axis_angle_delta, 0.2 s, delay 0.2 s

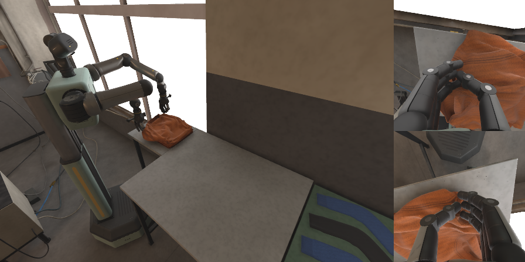R 353 112 81, 0 0 -100, -30 95 0, 0, tips 0 -5 142, 23 6 144, 0 11 146, -23 6 145. L 597 260 102, 1 0 -100, 49 -87 1, 0, tips 0 2 142, 23 -2 145, 0 -10 147, -23 -2 145. Base. Camera 294 -1173 924, 31 75 -59, 91 -41 -4

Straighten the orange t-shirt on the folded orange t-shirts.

right position: -0.1 0.0 1.1; rotation: -0.82 0.57 -0.07 0.1; thumb: 0.0 0.5 -0.2; index: 0.0 0.0 0.0; middle: 0.0 -0.7 -0.2; ring: 0.0 -0.1 0.0
left position: -0.1 0.0 1.0; rotation: 0.05 0.99 -0.16 0.1; thumb: 0.0 -0.4 -0.2; index: 0.0 0.1 0.0; middle: 0.0 0.9 -0.3; ring: 0.0 0.0 0.0
base: 0.0 0.0 0.0
